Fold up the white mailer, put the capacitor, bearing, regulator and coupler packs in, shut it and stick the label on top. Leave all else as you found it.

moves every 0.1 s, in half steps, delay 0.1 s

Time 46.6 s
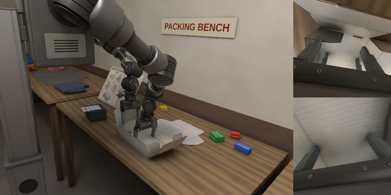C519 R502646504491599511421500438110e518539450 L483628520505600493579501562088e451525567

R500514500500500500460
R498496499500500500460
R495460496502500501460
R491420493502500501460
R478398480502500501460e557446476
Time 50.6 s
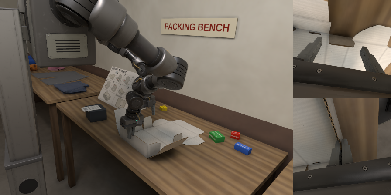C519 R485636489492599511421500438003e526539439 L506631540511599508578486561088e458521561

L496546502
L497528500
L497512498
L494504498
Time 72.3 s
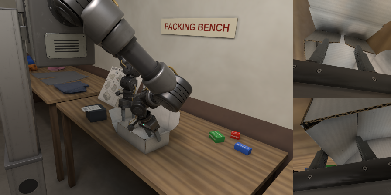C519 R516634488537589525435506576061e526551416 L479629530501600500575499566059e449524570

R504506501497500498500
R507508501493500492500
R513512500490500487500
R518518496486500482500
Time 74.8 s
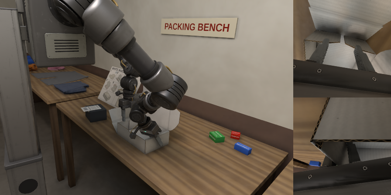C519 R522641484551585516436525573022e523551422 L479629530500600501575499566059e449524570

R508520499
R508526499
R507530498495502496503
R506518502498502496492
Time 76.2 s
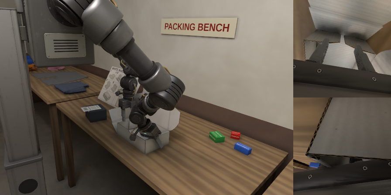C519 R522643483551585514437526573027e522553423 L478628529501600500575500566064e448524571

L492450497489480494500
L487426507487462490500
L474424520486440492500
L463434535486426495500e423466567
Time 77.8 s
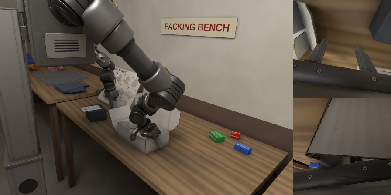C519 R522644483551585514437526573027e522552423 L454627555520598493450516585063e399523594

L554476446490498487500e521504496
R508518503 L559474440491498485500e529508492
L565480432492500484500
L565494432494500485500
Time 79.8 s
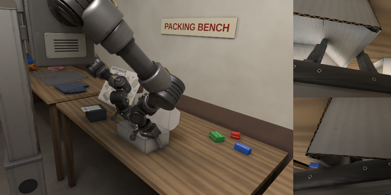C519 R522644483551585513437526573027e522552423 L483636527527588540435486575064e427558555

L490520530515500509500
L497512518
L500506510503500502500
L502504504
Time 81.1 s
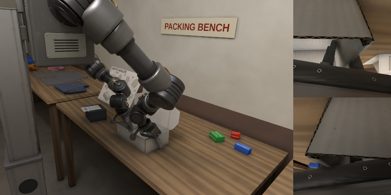C519 R522644484551585514437526573027e521552424 L480640532524585547436477574021e427560553

hold
hold
hold
hold
L501518506502498504510
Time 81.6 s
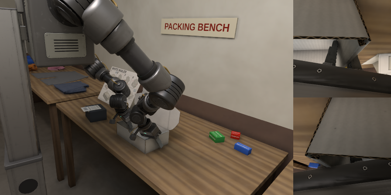C519 R522644484551585514437526573027e522552423 L480640532524585547437476574021e426560553

L499522507502498504503
L499526507
L505522506
L504514505
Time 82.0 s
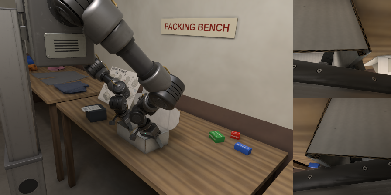C519 R522644484551585514437526573027e522552423 L479642533523585547436476573026e427559553

L502516504
L500520503
L502522504
hold
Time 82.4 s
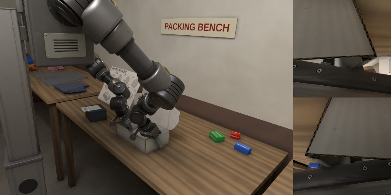C519 R522644484551585514437526573027e522552423 L480643533522585548436476573026e428559553

L502518504
hold
hold
R506504502500500500500 L506504502500500500500
hold
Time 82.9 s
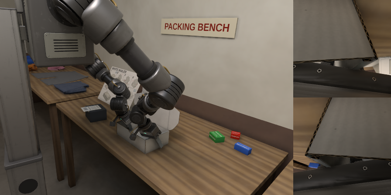C519 R522644484551585514437526573027e522552423 L480644533522585547436476573026e428559553

hold
hold
L502504501
R502500501500500500500 L502500501500500500500
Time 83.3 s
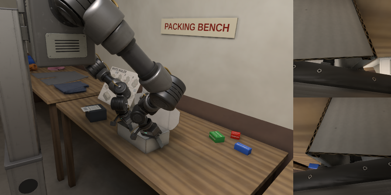C519 R523644484550586513437525573026e522552423 L480644533522586546436476573025e428559553

hold
hold
R500502500
hold
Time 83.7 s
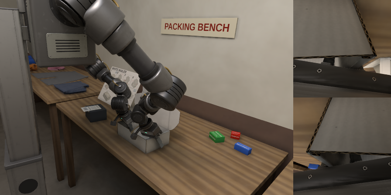C519 R523643484549586513436525573026e522552423 L480643533521586546436477573025e428559553

R500502500498500499534 L500502500500500500535
hold
hold
R500502500501500498500
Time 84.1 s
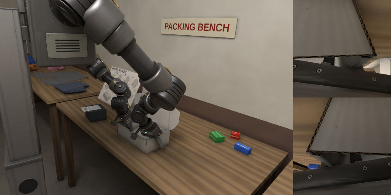C519 R523643484549586513436525573034e522552423 L480643533521586546436477573031e428559553

hold
hold
L504506495500500500500
R498502503503498500500 L501504496501500498500
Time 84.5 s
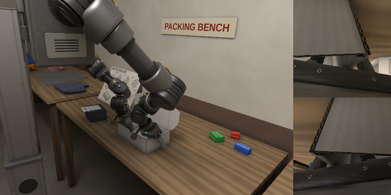C519 R523643483550586513437526573058e522552422 L480643534521586547436476573057e427559553

R496492502507496501500 L498494493498500496500
R492468501514494511500 L495472491489502491500
R488446499518490522500 L491450488478506486500
R484428495521484534500e562448429 L491434485468512483500
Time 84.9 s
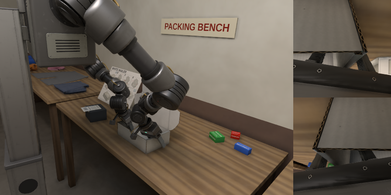C519 R522639484546587520434518573060e528549416 L479639532525587543436482574060e422558558

R485420491519480538500e563438425 L488424483461520485500e461438596
R497412488515478537500e560434430 L487414485461528492500e462432592
R523412483509482527500e551432438 L484404495469538501500e473428580
R569412473506494512500e547428440 L472392516483550512500e494416574
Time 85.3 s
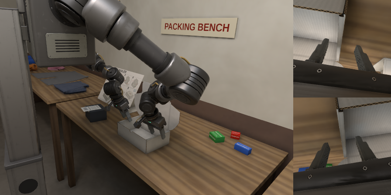C519 R520625482523591534424495565060e537539405 L477626529536591519445505583060e416549572

R604416464503504500500e540426442 L461382538498560519500e519390573
R619420458501508493500e534428443 L454382550507564523500e534356574
R621420458502510491500e526430447 L453380554510566523500e535326570
R622420463502512491500 L452378556512566524500e526310561
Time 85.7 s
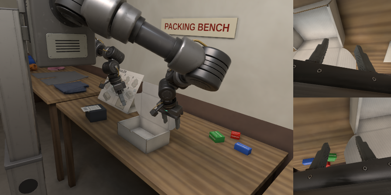C519 R538607475520591537424491564060e546524393 L470603535530595500480506598060e418528587

R623422469499512492500 L450378558510566526500e511306544
R624422480499510492500 L449376559510568526500e492316529
R627424490500510490500 L450378558509566525500e476334514
R628426501502510491500 L454388553508562522500e470354502
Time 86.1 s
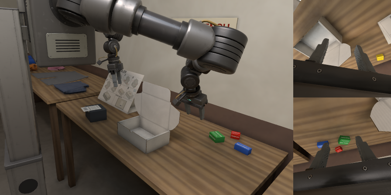C519 R563591469528589535429495570060e550511385 L460578546514599497526499597060e420490597

R629426509502512491500 L463406545508550519500e472386496
R632424516502512491500 L474432533506536515500e479420494
R626432517500510490500 L485462519503522510500e491454493
R621434520500510490500 L494482511502510504500
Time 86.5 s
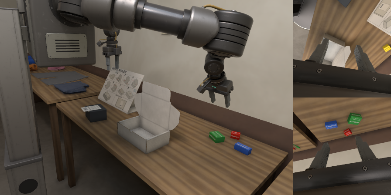C519 R593574471537587534435498576060e553500390 L452558555501600500560500580060e413465597

R603444517501508493500 L499494504
R570460511501506496500
R542478505501504496500
R519490502
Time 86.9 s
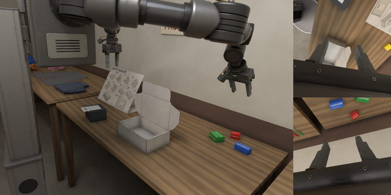C519 R611564474541585532438500579060e554495398 L451557556500600500562500579060e413464596

hold
hold
hold
B503500500
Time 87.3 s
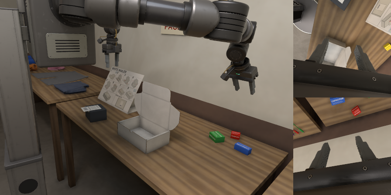C519 R613563474543585532439501579060e554495398 L451557556500600500562500579060e413464596

B513500500
B527500500
B538500500
B541500500
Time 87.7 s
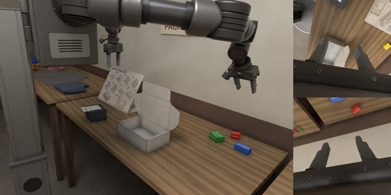C519 R618562477543584532439501579060e562495404 L456556559500600501562499579060e421464602

B533500500
B518500500
R486488492
hold
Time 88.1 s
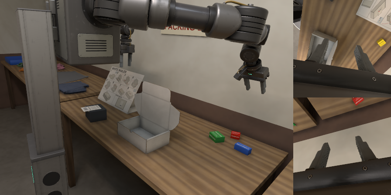C519 R632566487542585531439501579060e570495408 L471558569498600499561501579060e429464607

hold
hold
hold
hold
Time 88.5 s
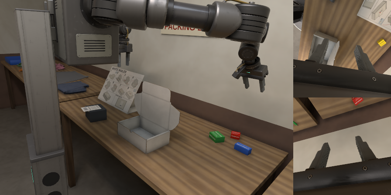C519 R627562483543584532439501579060e569495406 L465556565500600501562499579060e428464607

R522522517498500503500
hold
hold
hold
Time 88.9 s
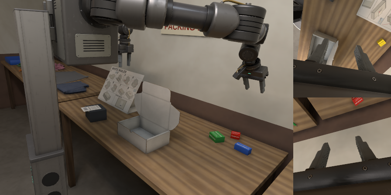C519 R630565486542585532439501579060e569495409 L469557568499600500561501579060e429464607

R488490493 L488496493
R496504499e500508500 L497506498e500506500
R506522505e500516500 L506520505e500516500
R509534505e500526500 L508530506e500526500
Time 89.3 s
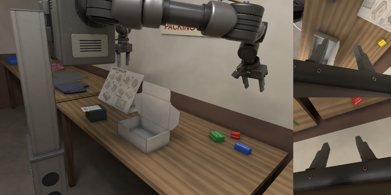C519 R627564484543584532439501579060e569497409 L466557566500600500562500579060e429466607

R504536501e500534500 L503534502e500534500
R497540498e500542500 L497540498e502542501
R492544497e500546500 L494546495e502548501
R496548499e500548500 L497550498e502550501
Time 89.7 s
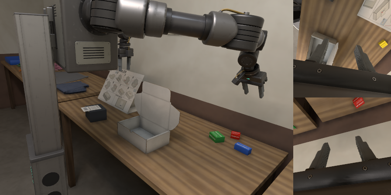C519 R629572484542585532439501579060e569505409 L467565567500600500561500579060e429474607

R502552501e500548500 L502550501e502548501
R504544501e500542500 L503542502e500540500
R502538501e500538500 L502538501e500538500
R498534499e500536500 L498536499e500538500
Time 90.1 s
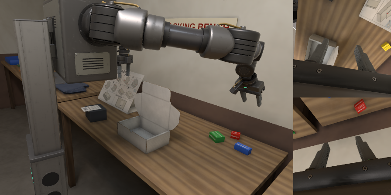C519 R629582485542585532439501579060e569514409 L468575567500600500561500579060e429483607

R497534498e500536500 L497536498e500538500
R497538500e500538500 L498538499e500538500
R500540500e500540500 L500540500e500538500
R502536501e500538500 L502536501e498536499
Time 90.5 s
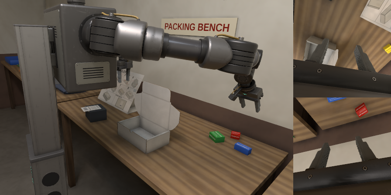C519 R628589484543585532439501579060e569520409 L467582566500600500562500579060e430489607

R500540500e500540500 L500540500e498540499
R498544499e500544500 L498544499e500546500
R498544499e500544500 L498544499e500544500
R500544500e500544500 L500542500e500544500
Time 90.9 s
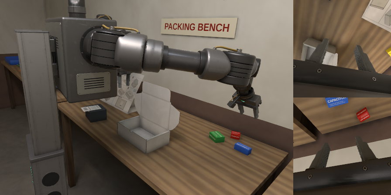C519 R628598484542585532439501579060e569530409 L467592566500600500562500579060e429500607

R500544500e500544500 L500544500e500544500
R500544500e500546500 L500544500e500544500
R500544500e500546500 L500544500e500544500
R500542500e500544500 L500542500e500544500
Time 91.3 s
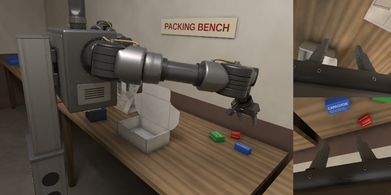C519 R628606484543585532439501579060e569537409 L467600566500600500562500579060e429506607

R500542500e500542500 L500544500e500544500
R500542500e500544500 L500544500e500544500
R500544500e500544500 L500544500e500544500
R500544500e500544500 L500544500e500544500
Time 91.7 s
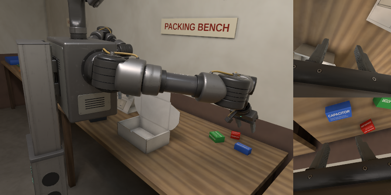C519 R628616484543585532439501579060e569549409 L467610566500600500562500579060e430518607

R500542500e500544500 L500542500e500544500
R500536500e500540500 L500536500e497538500
R500528500e501534498 L498528499e496530499
R498518499 L498518499e496520499
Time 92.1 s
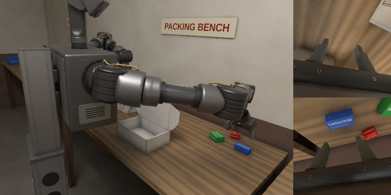C519 R629625484542585532439501579060e569557409 L467618567500600500562500579060e429526607

hold
hold
hold
hold
